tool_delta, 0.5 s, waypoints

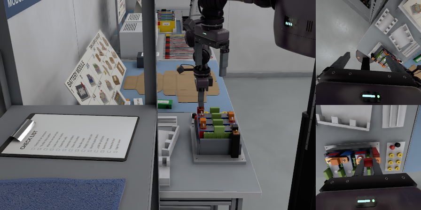R 168 671 1454, 0 100 0, 2 0 100, 24. L 153 391 1108, 0 100 0, -51 0 86, 110. Base. Camera 829, -1 42 91, 100 2 0

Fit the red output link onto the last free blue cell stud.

R500499506500500501490 L500500500500500500500 B500500500
